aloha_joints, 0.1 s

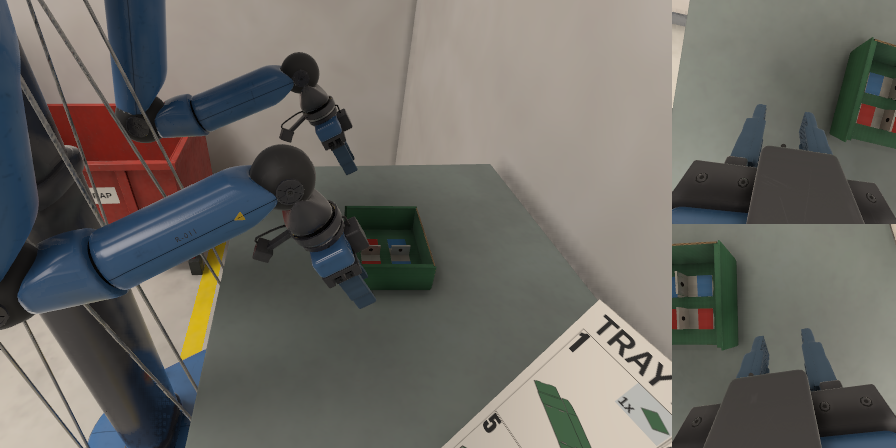R joints -14 -23 133 -4 -83 8, 383 -155 111, 46 5 -88, 10 -100 0, 39. L joints 3 -19 130 1 -83 -2, 408 228 110, 46 0 -89, 1 -100 0, 40. Torso joints 769. Base. Camera 300 -562 544, 8 79 -61, 100 -9 3
[0.053, -0.337, 2.276, 0.023, -1.456, -0.041, 0.43, -0.246, -0.395, 2.318, -0.068, -1.442, 0.143, 0.42, 0.769, 0.000, 0.000, 0.000]

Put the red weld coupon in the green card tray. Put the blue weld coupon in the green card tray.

[0.054, -0.336, 2.275, 0.023, -1.456, -0.041, 0.43, -0.223, -0.403, 2.322, -0.058, -1.436, 0.116, 0.42, 0.769, 0.000, 0.000, 0.000]
